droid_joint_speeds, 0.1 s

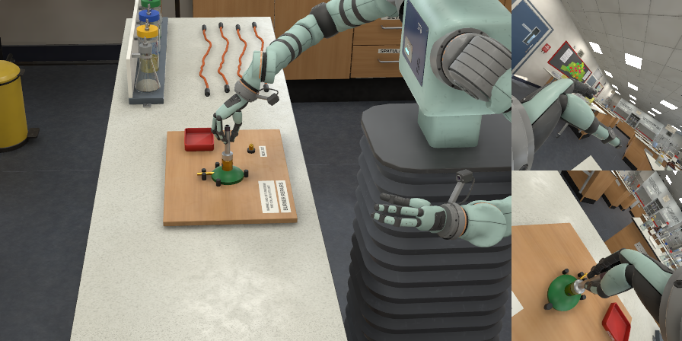R joints 36 51 -54 107 51 -70 68, 467 -188 130, 0 -1 -100, 97 25 -1, 5, tips 15 30 104, 21 47 105, 5 49 105. L joints -50 23 32 129 18 19 98, 233 485 357, 92 -37 11, -32 -90 -30, 81, tips 13 10 103, 18 -89 104, 3 -89 105. Torso joints 389. Base. Camera 556 1698 1145, -7 -86 -51, -100 8 1

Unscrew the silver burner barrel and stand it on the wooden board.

[0.52, 0.35, -0.58, -0.52, 1.88, 1.32, -3.45, 1.00, 0.000, 0.000, 0.000, 0.000, 0.000, 0.000, 0.000, 0.000, 0.000, 0.00, 0.00, 0.00, 0.00, 0.00, 0.00, 0.00, 0.00, 0.000, 0.000, 0.000, 0.000, 0.000, 0.000, 0.000, 0.000, 0.000, 0.000, 0.000, 0.000, 0.00]
